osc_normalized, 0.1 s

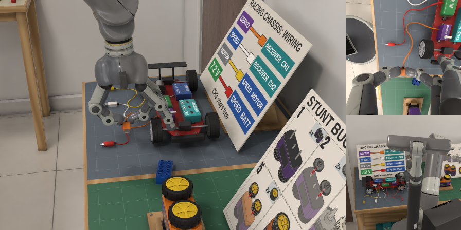R 546 -175 896, 5 4 -100, 95 -31 4, 8, tips 0 -18 158, 30 95 176, 0 14 160, -30 97 175. Camera 191 -1081 1456, 40 77 -49, 89 -46 0

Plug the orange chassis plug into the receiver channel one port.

[0.012, 0.013, 0.010, 0.038, 0.002, 0.253, 1.00, 0.000, 0.000, 0.000, 0.000, 0.000, 0.000, 0.000, 0.000, 0.000, 0.000, 0.000, 0.000]
